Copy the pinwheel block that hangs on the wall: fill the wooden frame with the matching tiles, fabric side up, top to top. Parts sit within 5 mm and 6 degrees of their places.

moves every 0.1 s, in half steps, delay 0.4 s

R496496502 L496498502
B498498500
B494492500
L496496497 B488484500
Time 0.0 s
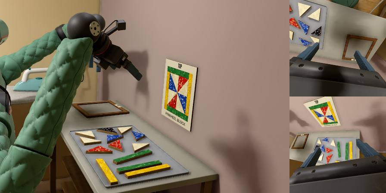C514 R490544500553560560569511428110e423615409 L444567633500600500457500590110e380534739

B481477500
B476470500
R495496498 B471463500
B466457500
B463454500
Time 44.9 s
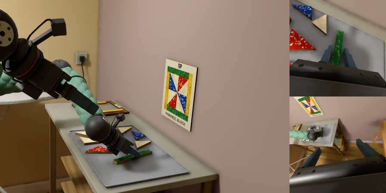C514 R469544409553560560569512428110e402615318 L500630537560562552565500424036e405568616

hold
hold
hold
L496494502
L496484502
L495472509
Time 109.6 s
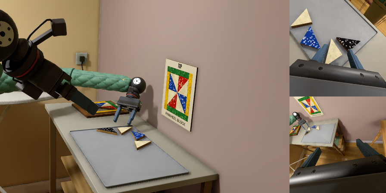C514 R469544409553560560569512428110e402616318 L482625607470570436409500543064e372583655

hold
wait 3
L495498503
hold
hold
hold
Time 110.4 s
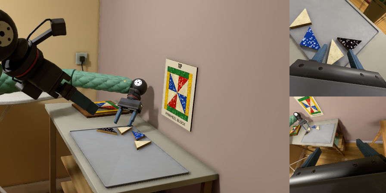C514 R469544409553560560569512428110e402616318 L482626607469571436410500543064e373583654

L498504501
L497510504
L497516504e509508491
L497518504
L496514502
L496508502
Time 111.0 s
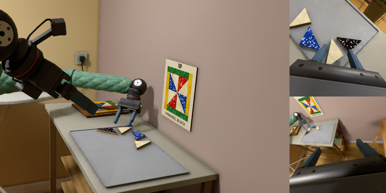C514 R469544409553560560569512428110e402616318 L482627607469571436410500543064e373584654

hold
hold
hold
L497498499499500498482
hold
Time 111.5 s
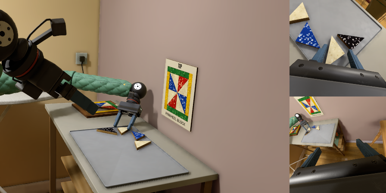C514 R469544409553560560569512428110e402616318 L482631608469571436410500543064e373585654

L496496502500500500500
hold
L498490501
L498480501
L494466510500492500490
L488452526500482500500
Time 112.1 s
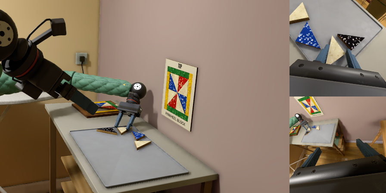C514 R469544409553560560569512428110e402616318 L482631608469571436410500543052e372585655

L484454541499474498500
L481466549499468498500e457486530
L479478552500464500500
L481482553500464500500
L481488553500464500500
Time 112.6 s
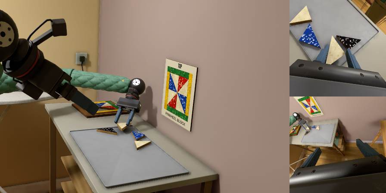C514 R469544409553560560569512428110e402616318 L481623611475571434406500535052e366581659

L479490554500464500500
L479490552500464500500
L481492553500464500500
L481494553499464498500e446496521
L481496553499464498500
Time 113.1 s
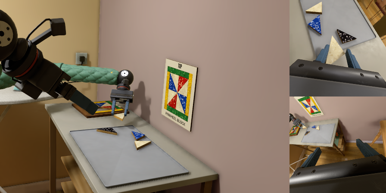C514 R469544409553560560569512428110e402616318 L476619625498571430400500503052e348579669

L481494553500464500500
L479496554500464500500
L479498552500466500500
L479500554500464500500
L480500556500464500500
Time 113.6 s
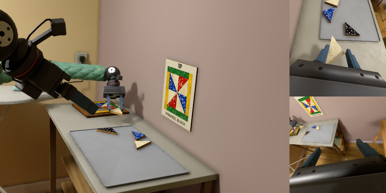C514 R469544409553560560569512428110e402616318 L472617639522571433405500469052e331578676

L479500554500464500500e453496509
L480500556500464500500e457494507
L479502554499464498500e459494506
L480504556499464498500
L479504554500464500500
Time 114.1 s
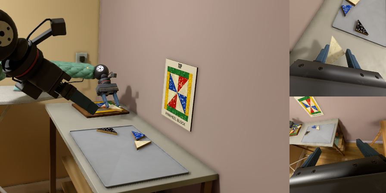C514 R469544409553560560569512428110e402616318 L467618654543571444421500439052e315578679

L480506556500464500500
L479506554500466500500
L480510552500466500500
L481512544500470500500
L485512538500474500500
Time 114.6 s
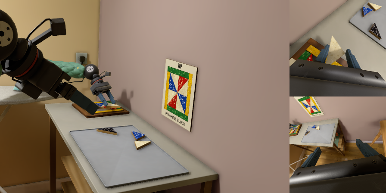C514 R469544409553560560569512428110e402616318 L462619669560570461446500416052e302576681

L489514528500482500500
L491514518500488500500
L494510510
L497504504500498500500
hold
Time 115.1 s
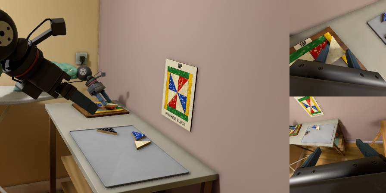C514 R469544409553560560569512428110e402616318 L458623681568570479471499404052e294576682

hold
L497496499
hold
hold
hold
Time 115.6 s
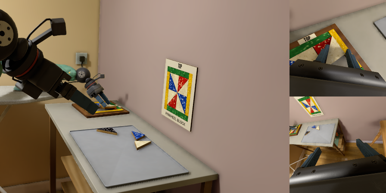C514 R469544409553560560569512428110e402616318 L457625683569570482475499403052e294576682

L499498498
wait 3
L499502498e511496499
L499506498e515496499
L500508500
L498508501
L498510501
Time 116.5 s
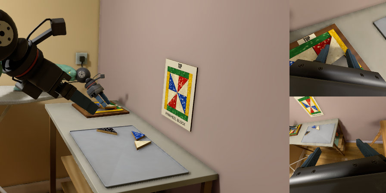C514 R469544409553560560569512428110e402616318 L457626683569570482475499403052e294576681

L498510501
L503504501
L507500501
hold
hold
